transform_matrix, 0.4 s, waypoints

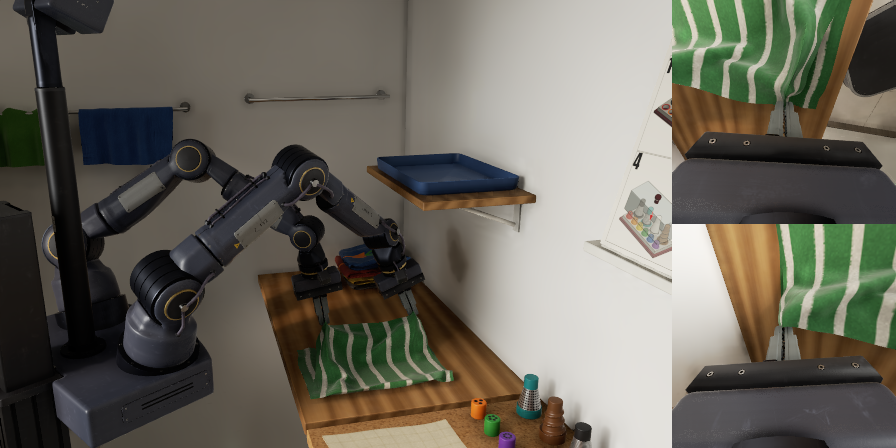R 650 -339 100, 33 -19 -93, -77 51 -38, 2. L 467 -212 99, 15 -6 -99, -83 54 -16, 2. Base. Camera -508 -1202 729, 69 67 -27, 69 -72 -1
right matrix: -0.539 -0.775 0.331 0.650 -0.842 0.506 -0.186 -0.339 -0.024 -0.379 -0.925 0.100; gripper: 0.002
left matrix: -0.541 -0.828 0.149 0.467 -0.841 0.538 -0.065 -0.212 -0.027 -0.160 -0.987 0.099; gripper: 0.002
base: 0.000 0.000 0.000

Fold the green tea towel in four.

right matrix: -0.542 -0.824 0.167 0.664 -0.840 0.533 -0.099 -0.322 -0.008 -0.194 -0.981 0.060; gripper: 0.000
left matrix: -0.544 -0.836 0.070 0.479 -0.839 0.542 -0.041 -0.194 -0.003 -0.081 -0.997 0.060; gripper: 0.001
